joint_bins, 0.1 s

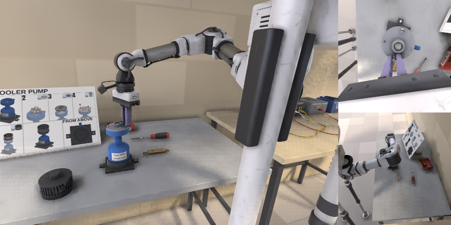R joints 13 111 -99 111 -72 74 158, 586 309 184, -1 0 -100, 91 42 -1, 12. Torso joints 686. Base. Camera -93 407 441, 88 -36 -31, -36 -93 4

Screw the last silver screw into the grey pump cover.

128 124 131 128 125 132 85 28 128 128 128 128
